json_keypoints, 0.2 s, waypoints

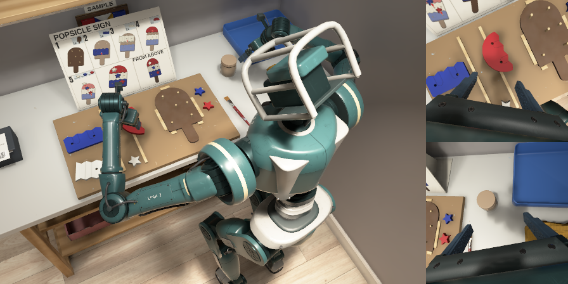R 479 -256 160, 50 5 -87, 9 -100 0, 110. L 474 314 124, 29 -22 -93, -73 -68 -8, 82. Base. Camera -318 565 1158, 44 -36 -82, -59 -81 4
{"right": {"points": [418.8, -262.0, 264.2, 472.4, -191.2, 160.5, 484.7, -320.6, 160.0]}, "left": {"points": [438.9, 339.3, 235.8, 436.8, 279.1, 120.2, 511.6, 348.0, 127.9]}, "base": [0.0, 0.0, 0.000]}

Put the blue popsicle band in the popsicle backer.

{"right": {"points": [418.9, -262.2, 264.2, 472.3, -191.5, 160.5, 484.6, -320.9, 160.0]}, "left": {"points": [487.1, 379.3, 224.9, 461.4, 337.7, 104.0, 553.9, 379.6, 112.9]}, "base": [0.0, 0.2, 0.000]}
